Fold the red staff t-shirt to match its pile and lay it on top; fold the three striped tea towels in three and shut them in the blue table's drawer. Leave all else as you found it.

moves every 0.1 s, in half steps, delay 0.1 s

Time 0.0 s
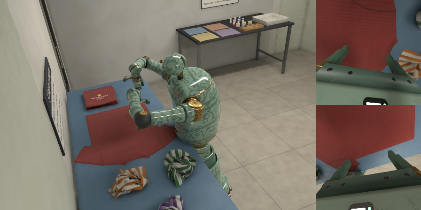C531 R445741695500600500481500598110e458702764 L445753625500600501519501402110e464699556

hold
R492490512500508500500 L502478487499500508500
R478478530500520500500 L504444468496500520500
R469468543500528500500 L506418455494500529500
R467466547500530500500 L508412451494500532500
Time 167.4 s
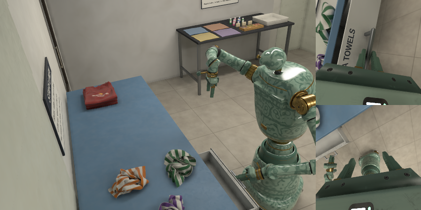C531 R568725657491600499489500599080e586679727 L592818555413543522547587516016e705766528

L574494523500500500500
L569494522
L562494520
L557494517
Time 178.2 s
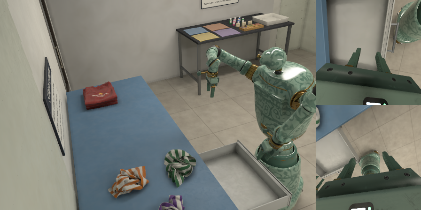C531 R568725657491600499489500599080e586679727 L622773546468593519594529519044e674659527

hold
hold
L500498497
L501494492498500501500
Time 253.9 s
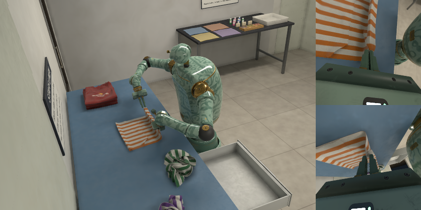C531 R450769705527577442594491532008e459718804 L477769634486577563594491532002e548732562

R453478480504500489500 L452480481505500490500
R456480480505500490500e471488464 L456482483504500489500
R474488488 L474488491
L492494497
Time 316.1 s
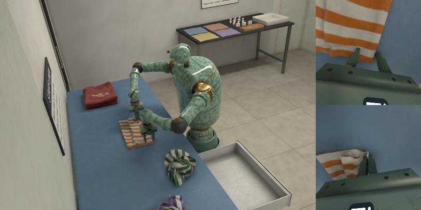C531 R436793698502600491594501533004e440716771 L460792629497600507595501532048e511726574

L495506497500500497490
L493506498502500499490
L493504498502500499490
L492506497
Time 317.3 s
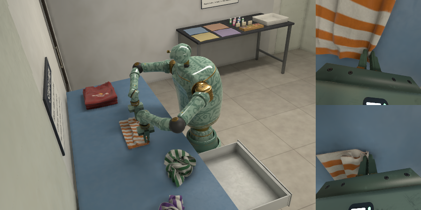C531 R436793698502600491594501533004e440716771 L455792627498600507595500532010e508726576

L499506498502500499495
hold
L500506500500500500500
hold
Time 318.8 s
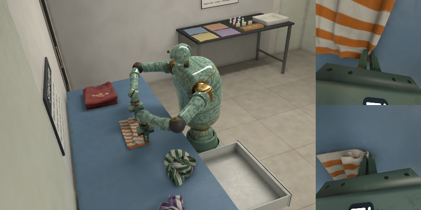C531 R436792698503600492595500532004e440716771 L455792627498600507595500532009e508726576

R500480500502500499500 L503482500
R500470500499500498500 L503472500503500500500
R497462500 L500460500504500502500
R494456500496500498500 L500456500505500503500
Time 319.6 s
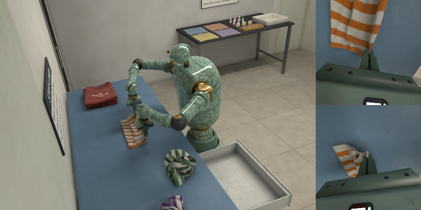C531 R434778698504599488595500532004e441710774 L455778627496599512595499532003e511720573

hold
L502498499
hold
R500500500
hold
L500500500
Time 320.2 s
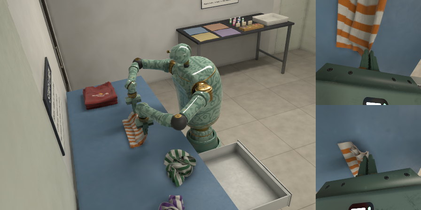C531 R434776698505599487595500532004e441708775 L455776627496599513595499532003e511719572

hold
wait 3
R495456497496500498500 L499456498505500503500
R488414495490500495500 L495414497510500505500
R485390495488500495500 L495392497511498506500
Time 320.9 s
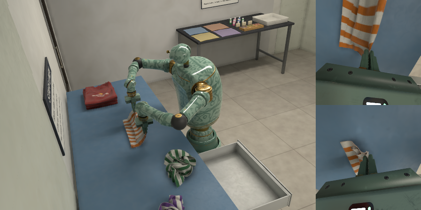C531 R433770697505599485595500533004e442707775 L454770627495599516595500532003e512718572

R485394495488500495500 L493394498511498504500
R483394493488500495500 L492394497511500504500
R485396495489502496500 L492396497512500505500
R489400496489502496500 L493402498512500505500
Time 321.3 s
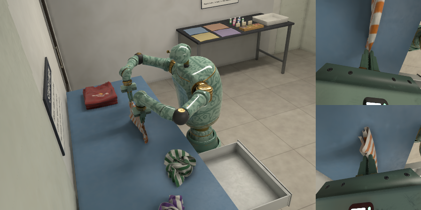C531 R429748696509597476595499532004e444699778 L453748626491597524594500533003e514708571

R495406497489500496500 L493406498511500504500
R495410497489500496500 L493410498508500503500
R495410497489500496500 L493412498508500503500
R496410498489500496500 L496410498511500504500
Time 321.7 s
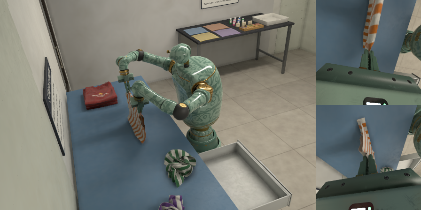C531 R427728695511594468595500532004e445692779 L451728626488594531594501533003e515700571

R496410498489500496500 L496410498511500504500
R496410498489500496500 L493410498511500504500
R494410500489500496500 L493410498511500504500
R493410498489500496500 L495410497511500504500
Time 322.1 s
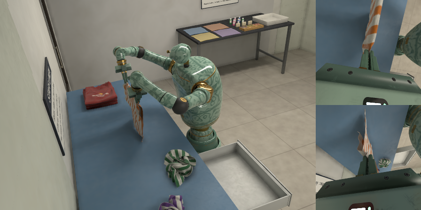C531 R426709695514591461595500532004e447685777 L450709625486591539594500533003e514693573

R496416498492500497500 L495416497510500505500
R497446500495500497500 L497446497
R500480500497500500500
hold
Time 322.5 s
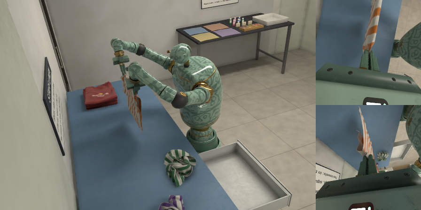C531 R425695694516588456595499532004e449679774 L449695625484588544595501533003e513685577

hold
hold
hold
hold
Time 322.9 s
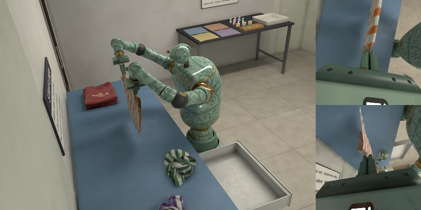C531 R425695694515588455595500532004e449679774 L449695625484588544595501533003e513685577

hold
hold
hold
hold
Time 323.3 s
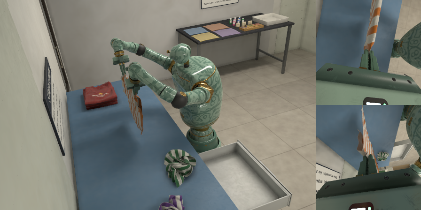C531 R425695694515588455595500532004e449679774 L449695625484588544595501533003e513685577

hold
hold
hold
hold
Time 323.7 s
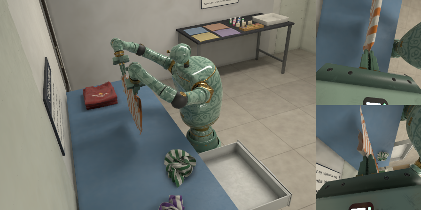C531 R425695694515588455595500532004e449679774 L449695625484588544595501533003e513685577

hold
hold
hold
hold
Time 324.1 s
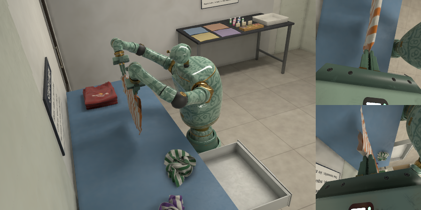C531 R425695694515588455595500532004e449679774 L449695625484588544595501533003e513685577

hold
hold
hold
hold
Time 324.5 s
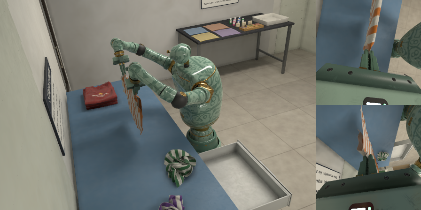C531 R425695694515588455595500532004e449679774 L449695625484588544595501533003e513685577

hold
hold
B496501500
B489503500
B479506500
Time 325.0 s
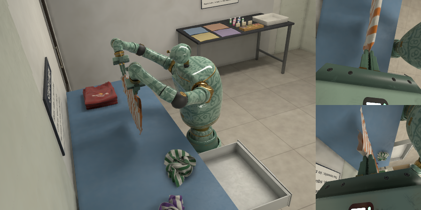C531 R425695694515588455595500532004e449679774 L449695625484588544595501533003e514685577

B469508501
B459510501
B452512501
B445514500
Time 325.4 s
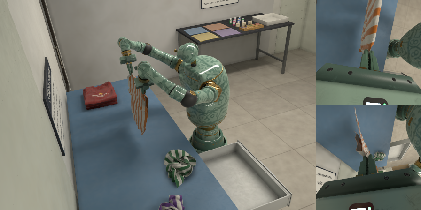C531 R443695695516588455595500532004e467679775 L467695626484588544594501533003e532685578

B440515501
B436517501
B433517501
B432518501
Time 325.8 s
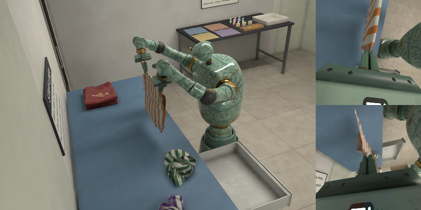C531 R467695697515588455595500533004e487679777 L491695628484588544594501533003e552685579

B432517501
B434517501
B437516501
B442515501
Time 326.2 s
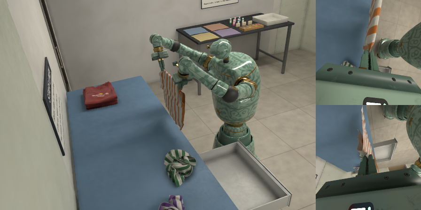C531 R497695699515588456594500533004e516679779 L521695630484588544594501533003e582685582

B449513501
B456511501
L497500500 B464509500
B472507500
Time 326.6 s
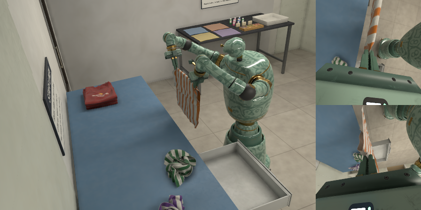C531 R518695701516588456594500533004e539679780 L543695632483588544594501534003e605685584

B482505500
hold
B498503500
B499508500
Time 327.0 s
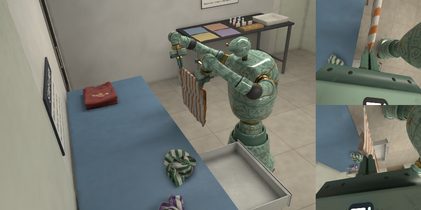C531 R525695701515588456594500533004e548679781 L549695632483588544594501534003e614685584

B498515500
B498521500
B497527501
B496532500
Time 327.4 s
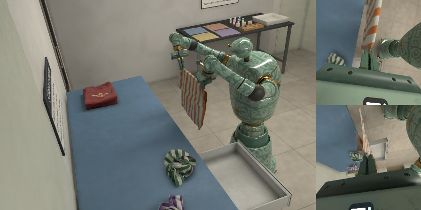C531 R528695695516588455594500533004e550679776 L552695626484588544594501534003e616685579

B495537500
B494542500
B494547501
B494551501
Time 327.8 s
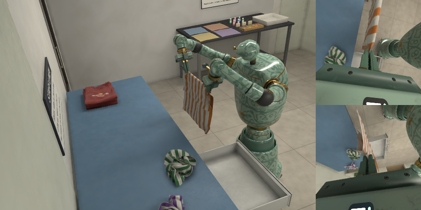C531 R535695680516588455594500533004e557679762 L560695611484588544594501534003e623685566

B493555500
B492558500
B492560500
B492561501
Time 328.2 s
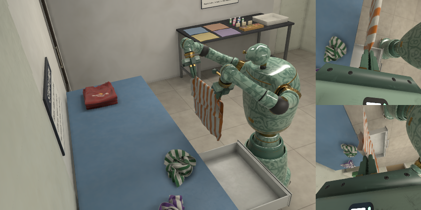C531 R546695659516588456594500533004e567679742 L570695590484588544594501534003e634685545

B492562501
B492562501
B492562500
B492561500
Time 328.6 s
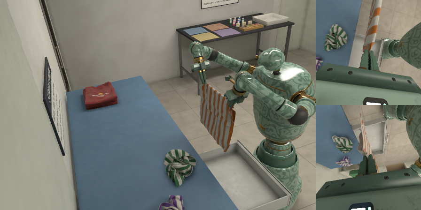C531 R558695635516588456594500533004e579679718 L582695566483588544594501534003e646685521

B493559500
B493557501
B493554501
B493550500
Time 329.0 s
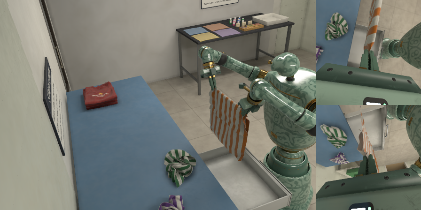C531 R569695612516588456594500534004e590679695 L594695543483588544594501534003e658685499

B494546500
B495541500
B496536501
B496531501
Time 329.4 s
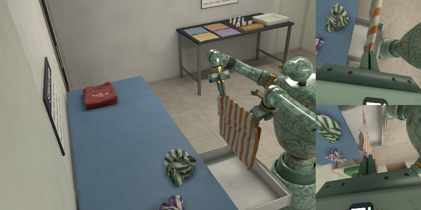C531 R578695595516588456594500534004e599679677 L603695526483588544594501534003e667685481

B497526500
B497520500
B498513500
B499506500
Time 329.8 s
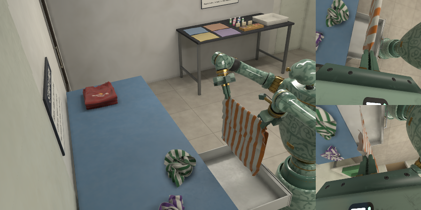C531 R583695586516588456594500534004e604679667 L607695517483588544594501534003e672685471

hold
hold
hold
hold
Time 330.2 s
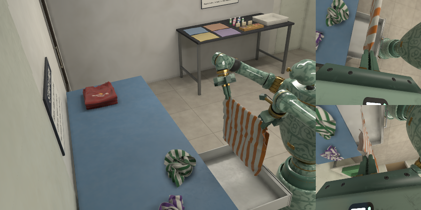C531 R583695586516588456594500534004e605679666 L608695517483588544594501534003e673685469

hold
hold
hold
hold
hold
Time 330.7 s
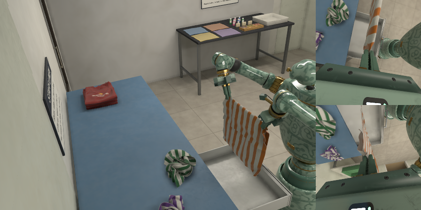C531 R583695585516588456594500534004e605679666 L608695517483588544594501534003e673685469

hold
hold
hold
hold
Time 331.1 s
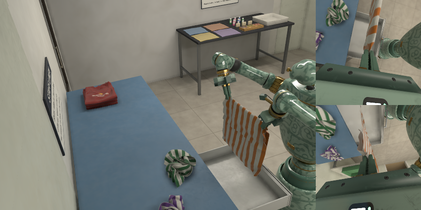C531 R583695585516588456594500534004e605679666 L608695517483588544594501534003e673685469

hold
hold
hold
hold
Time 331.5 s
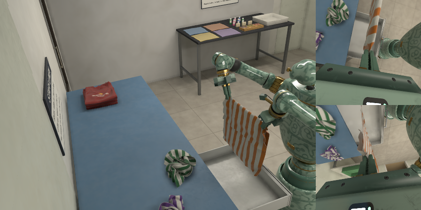C531 R583695585516588456594500534004e605679666 L608695517483588544594501534003e673685469

R521520511504500502500 L519520510496500498500
R538542520508500503500 L537542518492502497500
R548550524511500504500 L547552523489502496500
R549550526511500504500 L548550522489502496500
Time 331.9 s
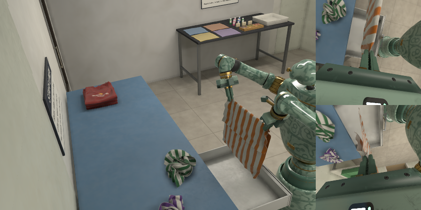C531 R589702589514591460594500533004e606682671 L613702520485591539594501533003e675689466

R548552524512500505500 L548550522488500495500
R548552524513502502500 L548550522489500494500
R548550524513502502500 L545552521490502495500
R547550523511500504500 L543550518490502495500
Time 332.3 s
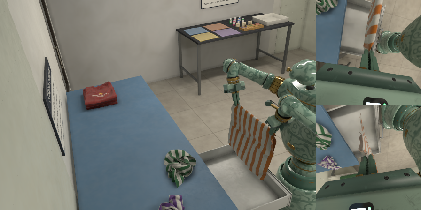C531 R598712593511594467595500532004e607685676 L622712524488594533594500533003e678692464

R529546515511498504500 L529546512489502496500
R511544506510500502500 L512542505489500496500
R501542502510500502500 L501542502490500495500
R500542500510500505500 L500542500492500497500
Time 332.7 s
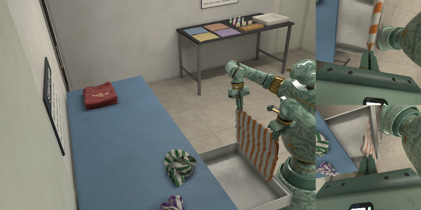C531 R603722595509596474595500532004e607688678 L627722526491596525594501533003e678695463

R500540500510500505500 L503540500492500497500
R503540500508500503500 L503540500492500497500
R501540502508500503500 L500542500492500497500
R500538500508500503500 L500538500490500498500
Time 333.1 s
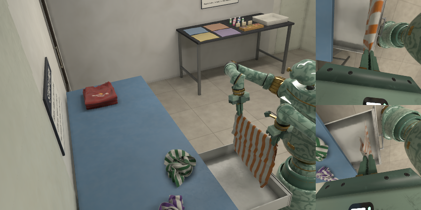C531 R603731595507598480595500532004e605690677 L627731526493598520594500533003e676697463

R500524500 L502522499
R501508502503500500500 L503508500
hold
hold
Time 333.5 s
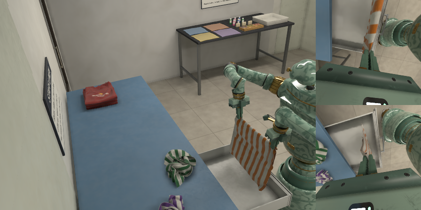C531 R603735595506598484595500533004e604691675 L627735526494598516594500533003e675698464

hold
hold
hold
hold
